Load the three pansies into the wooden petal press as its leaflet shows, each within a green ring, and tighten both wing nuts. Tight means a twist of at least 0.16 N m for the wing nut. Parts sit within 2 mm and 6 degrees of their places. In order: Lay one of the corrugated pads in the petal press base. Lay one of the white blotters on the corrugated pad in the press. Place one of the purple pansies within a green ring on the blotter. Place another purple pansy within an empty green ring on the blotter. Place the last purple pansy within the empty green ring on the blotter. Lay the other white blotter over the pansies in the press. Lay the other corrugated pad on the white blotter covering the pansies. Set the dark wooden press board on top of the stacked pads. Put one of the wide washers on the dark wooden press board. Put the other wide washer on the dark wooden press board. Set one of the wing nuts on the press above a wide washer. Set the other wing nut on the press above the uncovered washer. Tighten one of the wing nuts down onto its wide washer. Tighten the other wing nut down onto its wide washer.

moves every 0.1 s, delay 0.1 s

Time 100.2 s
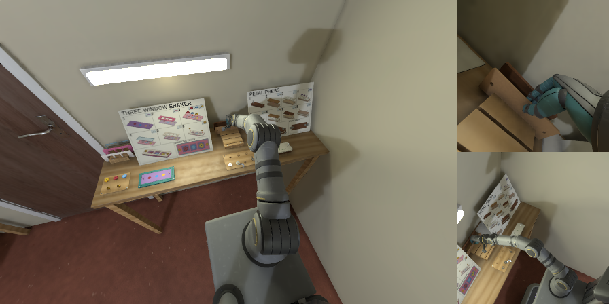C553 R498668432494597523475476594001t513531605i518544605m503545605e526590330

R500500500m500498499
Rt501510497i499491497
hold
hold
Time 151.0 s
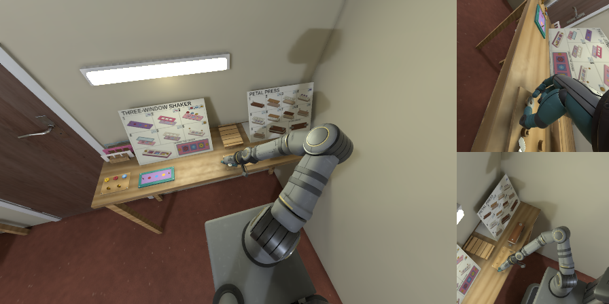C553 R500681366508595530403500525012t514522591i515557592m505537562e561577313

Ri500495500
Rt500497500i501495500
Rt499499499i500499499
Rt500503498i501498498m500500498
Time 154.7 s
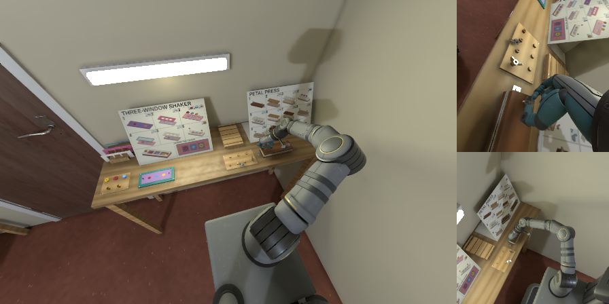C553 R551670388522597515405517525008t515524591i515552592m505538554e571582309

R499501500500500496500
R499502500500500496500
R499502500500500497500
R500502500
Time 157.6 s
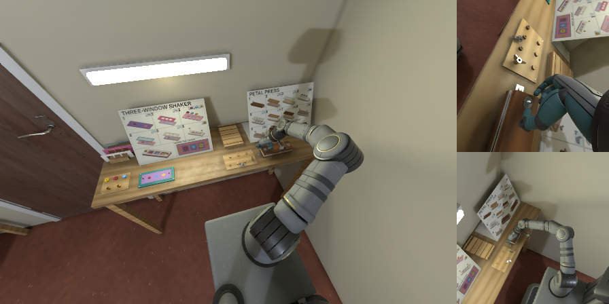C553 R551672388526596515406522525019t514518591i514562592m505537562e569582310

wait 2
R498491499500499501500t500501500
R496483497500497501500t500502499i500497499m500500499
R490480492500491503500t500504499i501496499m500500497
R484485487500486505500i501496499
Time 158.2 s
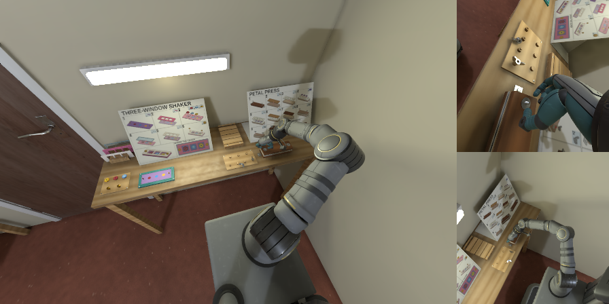C553 R550669387525596515405521524016t514519590i514560591m505537562e569580308

R480492484500482507500t500499500i500500501m500500501
R478496483501480508500t500501500i500498500m500500502
R478499482502480508500t500499500i499500500m500500503
R478500483502480508500i500498499m500500501
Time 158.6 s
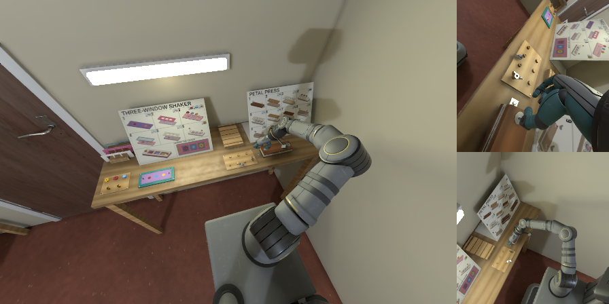C553 R543666382514597520401513503013t514521590i514557591m505537561e573581306

R479502483502481509500i500501500
R480505484502482509500
R483512486502486507500t500500501
R486519489501489505500
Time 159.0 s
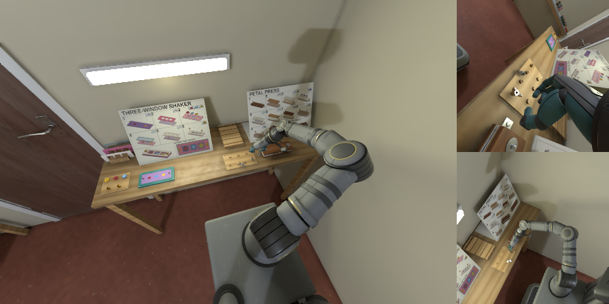C553 R536667377501597524401505484014t514520590i514558591m505537562e576584305

R490522493501493503500
R494521495
R496513497
R498507499
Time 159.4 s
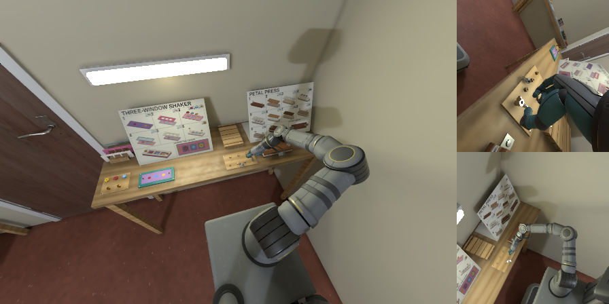C553 R532674373494597525403500474014t514521591i514558591m505537562e578590306

R499502500
hold
hold
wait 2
R500505501500500501500
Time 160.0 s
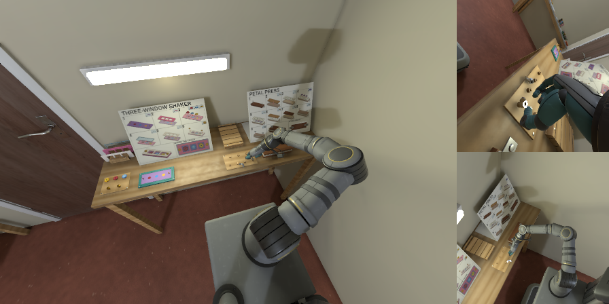C553 R532675373494597525403501474014t514521591i514558591m505537562e578590306

R500511501
R500514501
R500513501
hold
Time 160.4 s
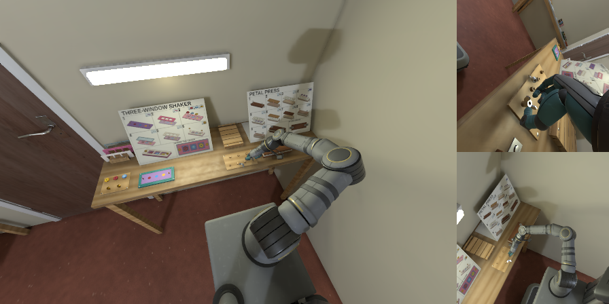C553 R532679374493597525403500474014t514521591i514558591m505537562e578592307

hold
hold
Rt501503499i500498500
Rt501505499i501495500
Rt501505500
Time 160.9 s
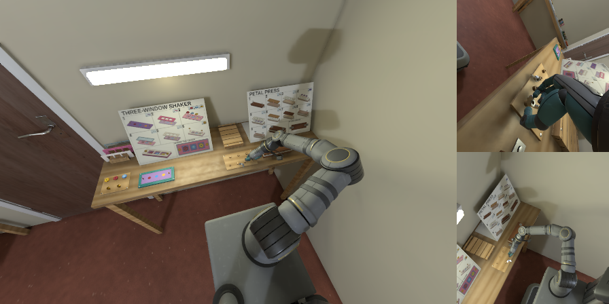C553 R532680374493597525403500474011t514523590i514556591m505537562e578594308

Ri500495500
Ri500495500
Rt500501500
Rt500502499i501495500
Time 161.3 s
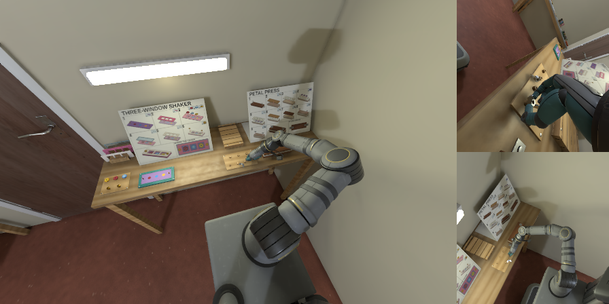C553 R531680374493597525403500474005t515526591i515551592m505537562e578594308

Rt500503499i500497500
Rt500500499i500499499
Rt500502499i500497498m500500498
Ri501497498m500500497
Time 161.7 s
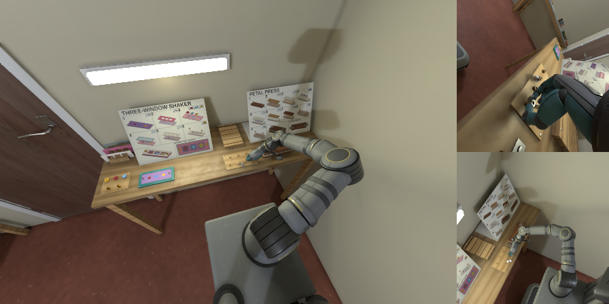C553 R532680374493597525403500474004t515526590i515549591m505537562e578594308

R500498501t501504498i501496498
R500496501i501496499m500500497
R500494501t500504499
R500493500m500500497
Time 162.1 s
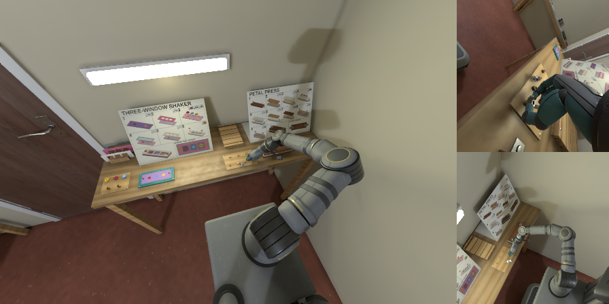C553 R532679374493597525403500474003t515527590i516549591m505537558e578593307

R499494500
Rt500503499i500497499m500500497
Rm500501499
Rt501503499
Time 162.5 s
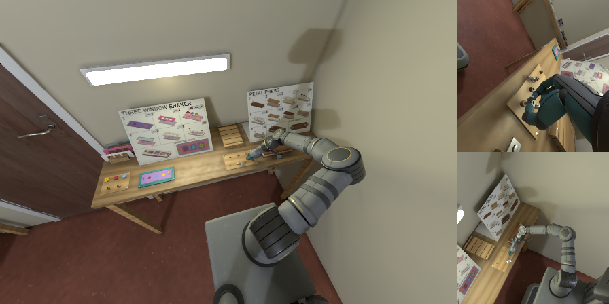C553 R531678374493597525403500474003t514527590i516548592m505537555e578592307

Rm500500501
hold
R501494500499501500500i501497498
R502484501499503499500t501504499i501496498
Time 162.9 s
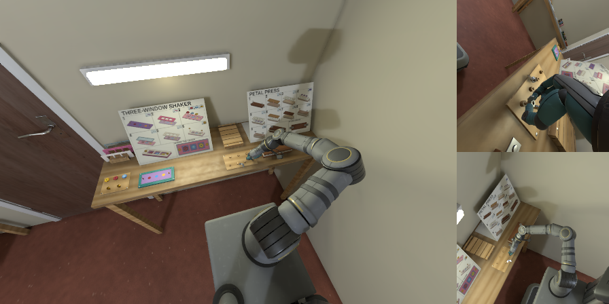C553 R531677374493597525403500474003t515527590i515548592m505537556e578592307

R505474503499507497500t500504499m500500499
R510468505499513496500
R516472508498518495500
R521481509498521495500
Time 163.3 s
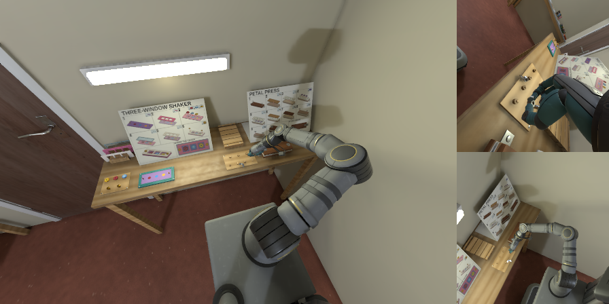C553 R534669375498597524401503483003t515527591i516548592m505537555e577586305

R524491511499523495500
R525497511499523495500
R525499511499523495500
R525499512499523495500
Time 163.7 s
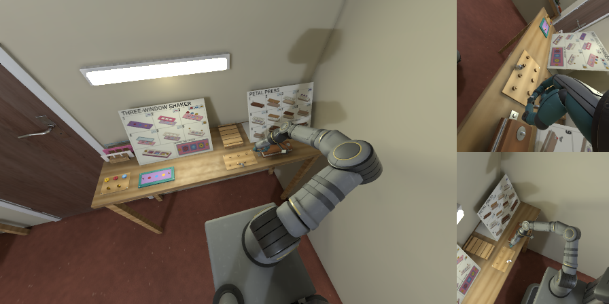C553 R542666378510597521401508510003t515527591i516548592m505537555e575580302

R525500512500523495500
R525500512500523495500
R526500512500523496500
R526499512500523496500
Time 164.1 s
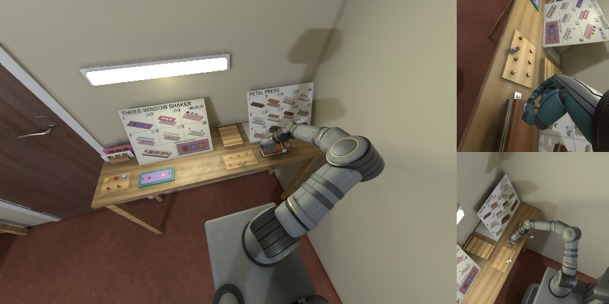C553 R552666382522596516409514539003t515527591i516548592m505537555e571575301

R526500512501523497500
R526500511503523498500
R526500511504523499500
R526499511505523499500
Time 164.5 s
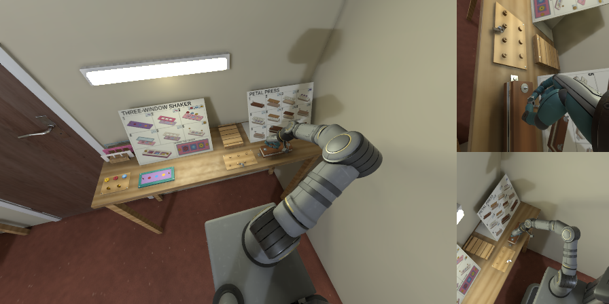C553 R561666386528595511423515562003t515527591i516548592m505537555e568573302

R526499512506522500500
R526500511506522500500
R526500511507522500500
R526500511507523500500t501504499
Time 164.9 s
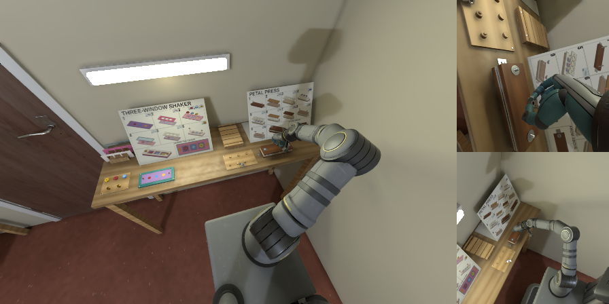C553 R569666389530595510440511579003t515527591i516548592m505537555e567572303

R526500511507523500500
R526500511506523501500
R525501511507522501500
R525503511507521501500
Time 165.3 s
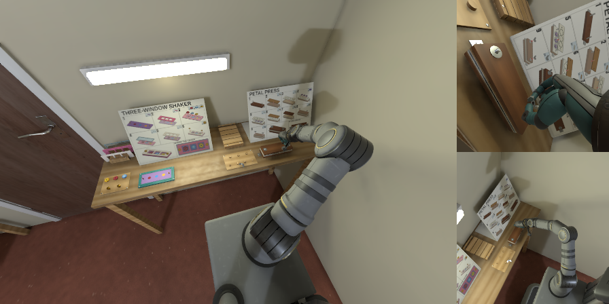C553 R578666393531595508463504593003t515527591i516548592m505537555e564571305

R523506510507519500500
R519509508506516500500
R513509505504511500500
R507506503503506500500t501504498i500495497m500501499
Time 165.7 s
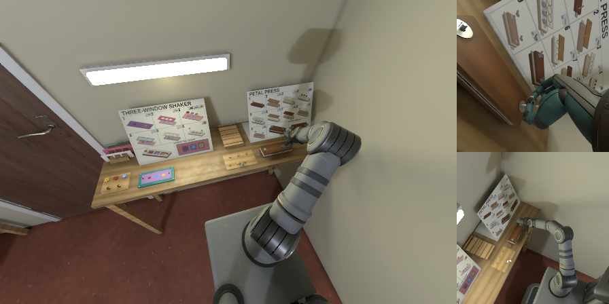C553 R586668396532594509484496599003t515527591i516548592m505537555e561573309

hold
hold
R500500500t501503499i501497499
Rm500499501
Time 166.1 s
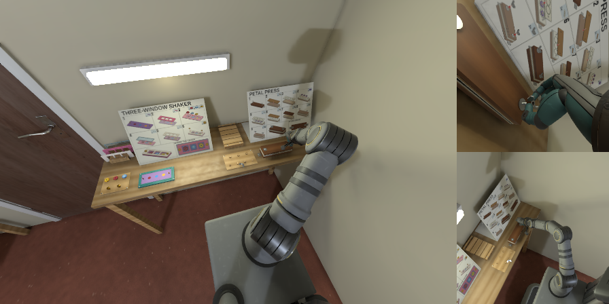C553 R587669397533594510488494599003t516527591i515548592m505538554e561574311

hold
Ri500496498m500499502
hold
hold
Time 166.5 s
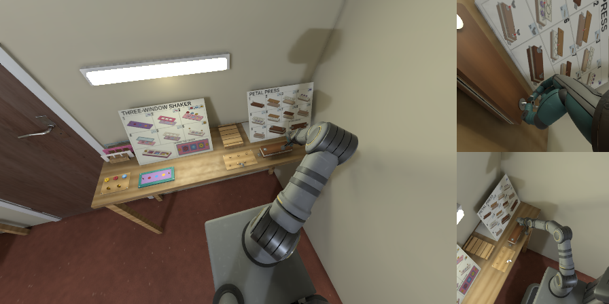C553 R587669397533594510487494599003t516527591i515548592m505537556e561574311

R499500500498498499500
R499500500497496497500t500504499m500501499
R499500500496495497500t500504498
R499501500496495497500
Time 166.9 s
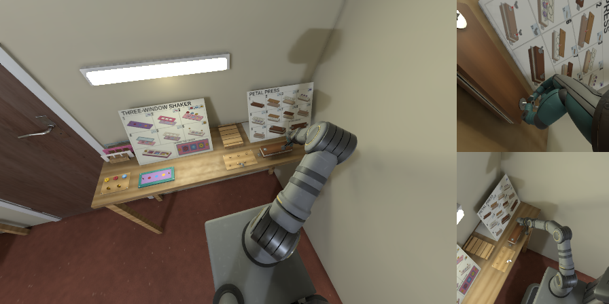C553 R587669397534594508485497599003t516527591i515548592m505537556e560574311

Ri501495497
R500502500
R500502500t500503499i501496498
R500503500
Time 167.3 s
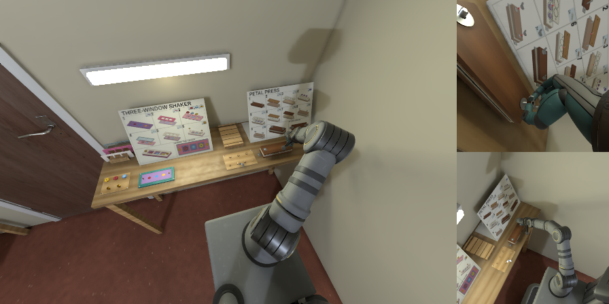C553 R587670397536593507481500598003t516527591i515548592m505538555e560574312

R500503501
R500503501m500500501
R500502501
R500502500
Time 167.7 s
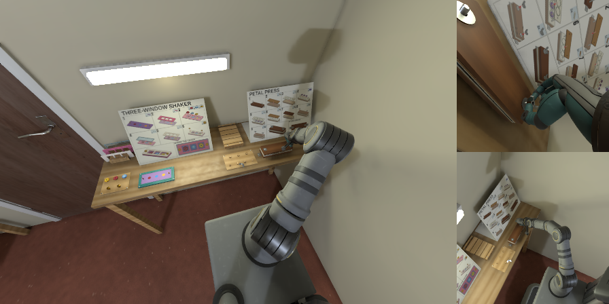C553 R587671397536593507481500598003t516527591i516548592m505537556e560575312

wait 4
Rt500505498
Ri501495497m500500499
Rt500506498m500500498
Ri501494497
Rt500507497i501493496m500500498
hold
hold
Rt500504498i500496498
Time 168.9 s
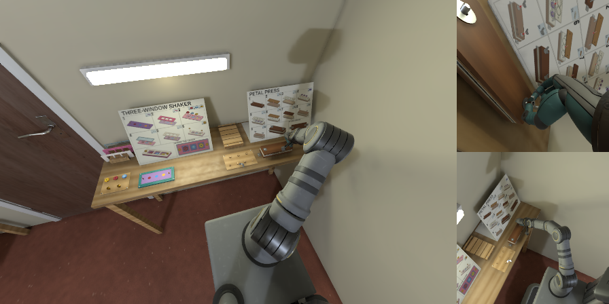C553 R587672397536593507481500598005t516526591i516549592m505538554e560575312

Rt501500500i501500500m500500501
Rt500499500i500501500
Rt500498500i500502500
Rt500497500i500503500
Rt500497500i500503500
Rt499496500i499506500m500499503
Rt499499500m500500505
Rm500499506
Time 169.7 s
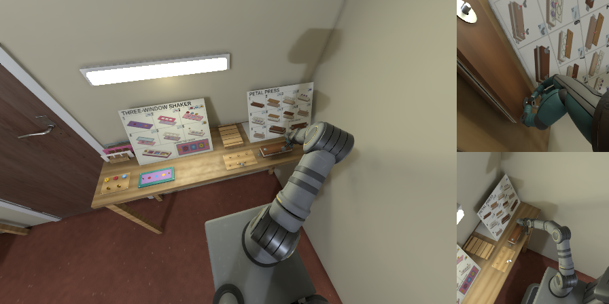C553 R587672397536593507481500598009t515523591i515553592m505537555e560575312

Rm500500505
hold
Rm500500502
hold
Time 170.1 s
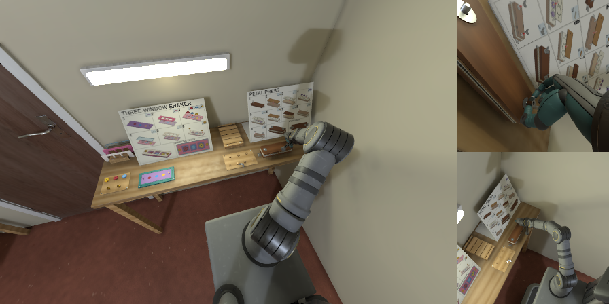C553 R587672397536593507481500598011t515523591i514556592m505536562e560575312

hold
R498489499501499499500t499494501i499505500
R493480497502497498500t499491501i499509500
R478475490505495495500t499491501
R461480482507492492500t499495499
R447488476508491490500
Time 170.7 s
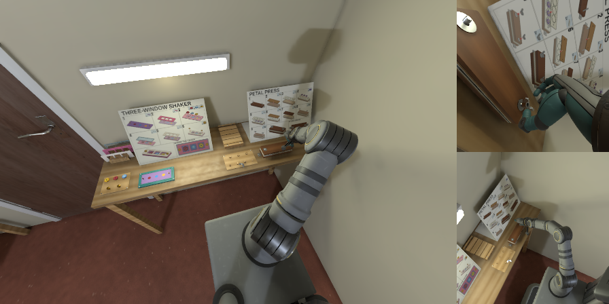C553 R585667396538592510479498598022t514515592i514563592m505536562e559571309

R440495472509490489500
R438499471509490489500e471481491
R437501470509490489500e473486493
R437501471509490488500e474490497
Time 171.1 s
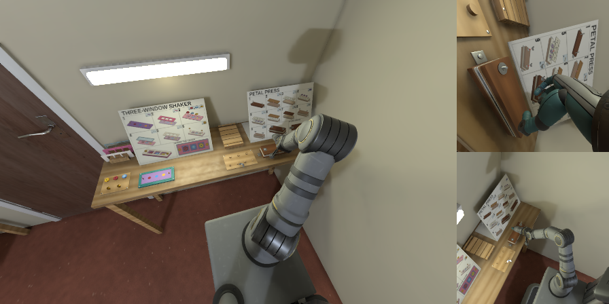C553 R566663387547585524467491594024t513514591i513565592m505536562e549562305

R437501471510491488500
R437501471510492487500
R437502470510492487500
R438502471510492487500
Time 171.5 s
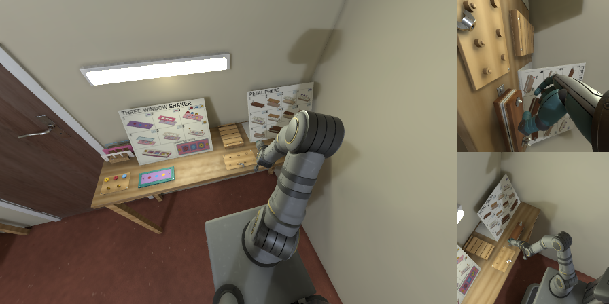C553 R545663378554574539455486588024t513514591i513565592m505536562e540559305

R441504472509492487500
R451509477508494489500
R462516482506496491500e482526531
R476524488504497494500
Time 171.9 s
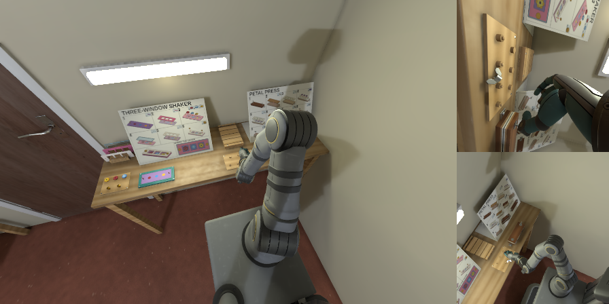C553 R523665368561559553445484582024t513514591i513565592m505536562e529565314

R485528493503498496500
R491528496
R493524497501499498500
R496515499
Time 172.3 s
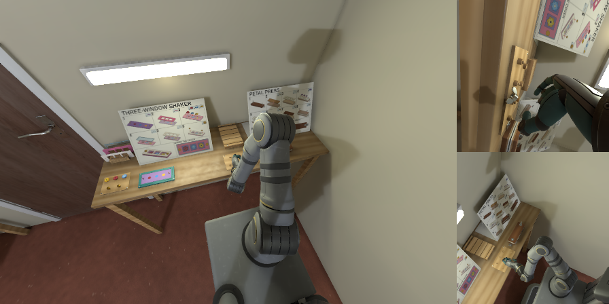C553 R518673365562555556442484580024t513514591i513565592m505536562e527573322

hold
hold
R501501500
hold
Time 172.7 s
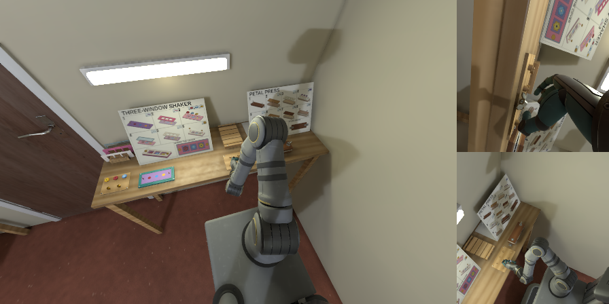C553 R517676365563554557442484580024t513514591i513565592m505536562e525578325

hold
hold
R502504502502501502500
R504510504503502503500
R504513505503502502500
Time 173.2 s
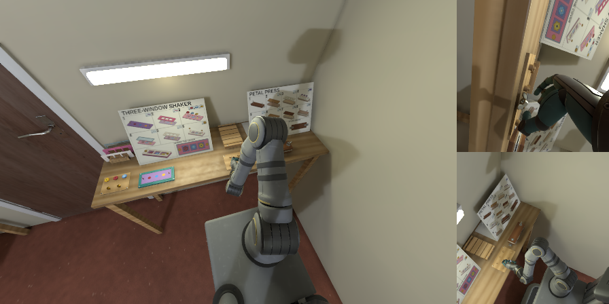C553 R517677365563554557442483580024t513514591i513565592m505536562e525580326

R504512504
hold
hold
hold
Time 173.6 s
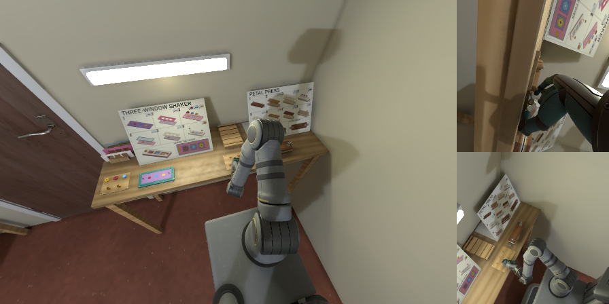C553 R519681366563553557444481580024t513514591i513565592m505536562e525583328

Rt500502500i500497500
Rt501505500i501495500
Ri501495500
Ri501495500
Ri500495500
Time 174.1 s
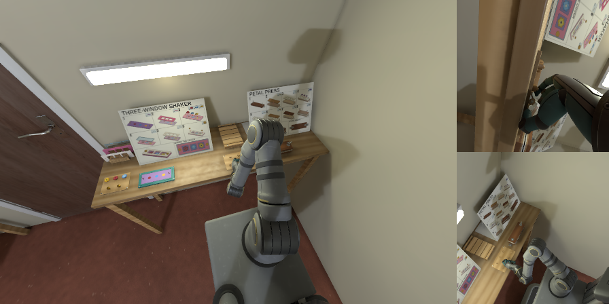C553 R518681366563553557444481580019t514517591i514561592m505536562e525583328

Rt500501500i500495500
Rt500499500i500498499
Rt500501499i501497498m500500498
Rt500502499m500500497
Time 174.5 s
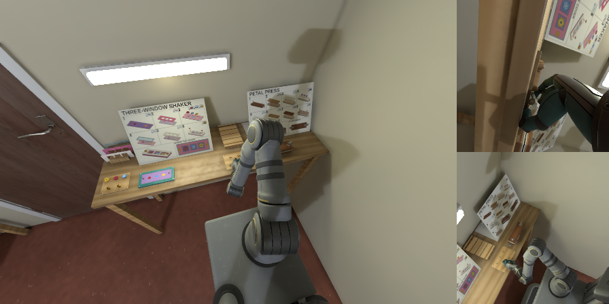C553 R518681366563553557444481580017t514517591i514558592m505536562e525583328

R500498500t500505499i501495499
R500496500m500500497
R500494500m500500497
R501493501t500503499
